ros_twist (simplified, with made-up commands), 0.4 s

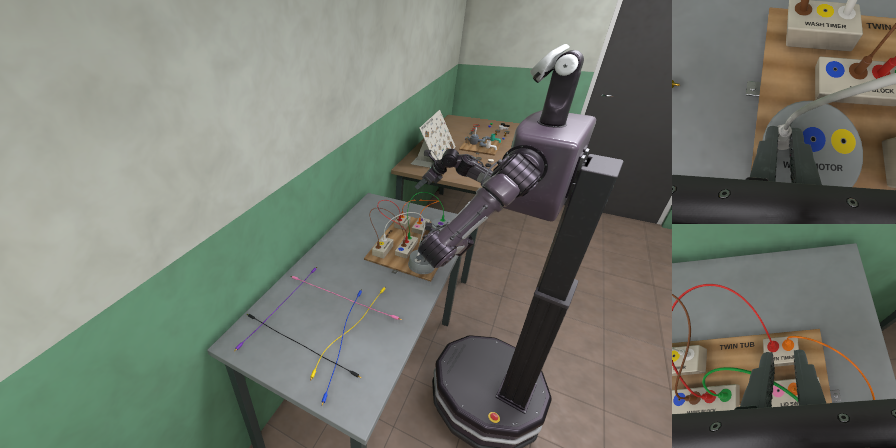R 561 -187 256, 61 8 -79, 13 -99 0, 19. L 388 96 89, 61 9 -79, 13 -99 -1, 11. Base. Camera -135 1258 1095, 54 -63 -56, -78 -62 -4

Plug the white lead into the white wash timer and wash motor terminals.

right_twist: {linear: {x: -0.001, y: 0.000, z: 0.001}, angular: {x: 0.00, y: 0.00, z: 0.00}}
right_gripper: {position: 0.019}
left_twist: {linear: {x: -0.004, y: 0.001, z: -0.032}, angular: {x: 0.02, y: 0.01, z: 0.01}}
left_gripper: {position: 0.006}
cmd_vel: {linear: {x: 0.000, y: 0.000}, angular: {z: 0.000}}
